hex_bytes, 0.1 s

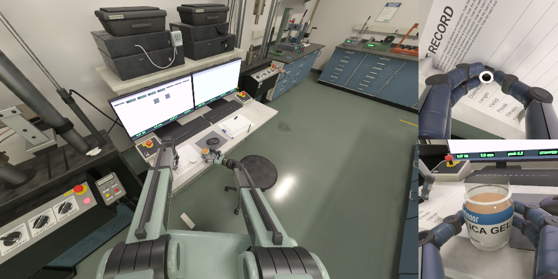R -24 817 637, -83 15 54, 55 0 84, 57, tips 0 -37 145, 12 38 147, -12 38 147. L -237 839 546, 0 100 0, 31 0 95, 14, tips 0 15 144, 12 -13 145, -12 -18 146. Camera 857, 0 72 69, 100 0 0

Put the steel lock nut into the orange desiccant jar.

800800800800800800AA28008008008008008008008008008038027E5800800800FFF80082181A8007E680E800800800
